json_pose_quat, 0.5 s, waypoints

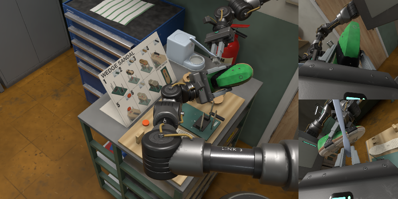R 488 -143 390, -28 92 -27, 80 7 -59, 17. L 408 -29 404, -60 -80 8, -58 36 -73, 71. Base. Camera 251 726 1096, 36 -56 -74, -85 -53 0
{"right": {"position": [0.488, -0.143, 0.390], "rotation": [0.577, -0.657, -0.450, -0.183], "gripper": 0.017}, "left": {"position": [0.408, -0.029, 0.404], "rotation": [0.473, 0.036, -0.677, 0.562], "gripper": 0.071}, "base": [0.000, 0.000, 0.000]}

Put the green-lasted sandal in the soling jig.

{"right": {"position": [0.480, -0.203, 0.302], "rotation": [0.426, -0.840, -0.311, -0.127], "gripper": 0.000}, "left": {"position": [0.412, -0.015, 0.406], "rotation": [0.474, 0.042, -0.656, 0.585], "gripper": 0.063}}
